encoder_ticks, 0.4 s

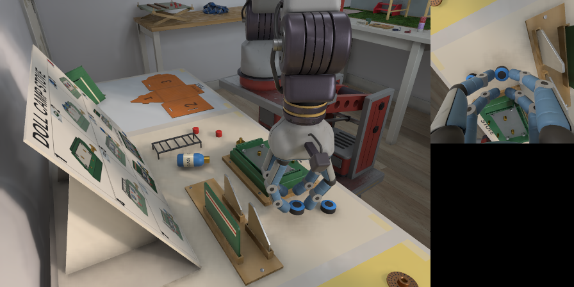R joints -54 41 93 0 47 82, 664 488 44, 0 0 -100, 88 -47 0, 22, tips 18 -19 146, 18 19 146, -18 12 144, -18 -12 144. Torso joints 329. Base. Camera 985 760 393, -46 -73 -51, -84 55 -4
1435,2509,3107,2049,2579,2983,22,18,-19,146,18,19,146,-18,12,144,-18,-12,144,329,0,0,2048

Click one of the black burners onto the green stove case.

1437,2404,3254,2048,2538,3447,7,18,-14,145,18,12,144,-18,12,144,-18,-12,144,329,0,0,2048
